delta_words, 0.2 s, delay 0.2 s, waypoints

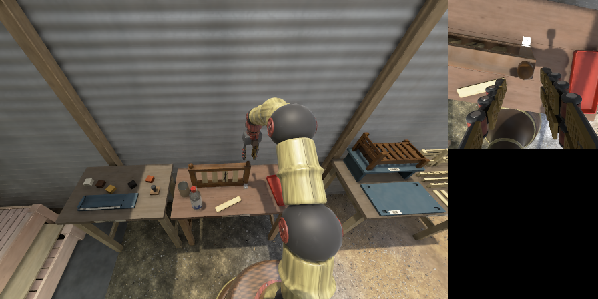R 144 789 685, -1 100 0, 96 1 27, 46. Camera 1082, 0 73 68, 100 0 0

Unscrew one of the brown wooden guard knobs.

R down 52 away 4 tipaway 1 ccw 1 close 29
